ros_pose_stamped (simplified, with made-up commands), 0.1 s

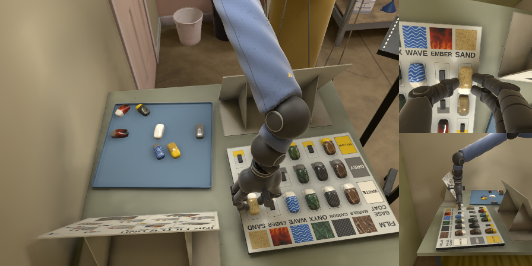R 969 -404 71, 0 -5 -100, 8 -100 5, 22, tips 0 -23 176, 15 22 178, -15 22 178. Base. Camera 1343 -518 886, -61 -4 -79, 2 100 -6
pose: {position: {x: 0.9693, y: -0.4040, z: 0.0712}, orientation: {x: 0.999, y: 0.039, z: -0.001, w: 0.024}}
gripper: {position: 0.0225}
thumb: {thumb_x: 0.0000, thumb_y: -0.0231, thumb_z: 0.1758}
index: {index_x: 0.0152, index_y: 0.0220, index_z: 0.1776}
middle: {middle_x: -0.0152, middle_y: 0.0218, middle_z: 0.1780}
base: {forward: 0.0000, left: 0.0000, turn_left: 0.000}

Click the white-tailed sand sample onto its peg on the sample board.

pose: {position: {x: 0.9690, y: -0.4035, z: 0.0695}, orientation: {x: 0.999, y: 0.044, z: -0.001, w: 0.024}}
gripper: {position: 0.0075}
thumb: {thumb_x: 0.0000, thumb_y: 0.0023, thumb_z: 0.1647}
index: {index_x: 0.0152, index_y: 0.0025, index_z: 0.1700}
middle: {middle_x: -0.0152, middle_y: 0.0011, middle_z: 0.1695}
base: {forward: 0.0001, left: 0.0002, turn_left: 0.000}
